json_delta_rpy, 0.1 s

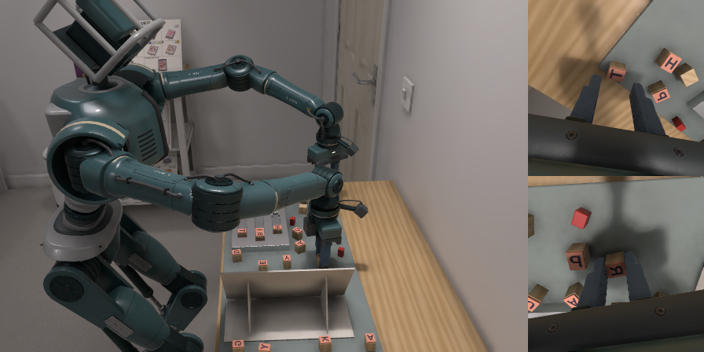R 537 -208 32, 0 0 -100, 17 -99 0, 21. L 595 88 69, 1 0 -100, -89 -45 -1, 36. Base. Camera 373 -1108 751, 3 88 -48, 100 -5 -3

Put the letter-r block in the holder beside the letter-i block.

{"right": {"position": {"x": -0.9, "y": 0.4, "z": 1.7}, "grip": 0.00}}
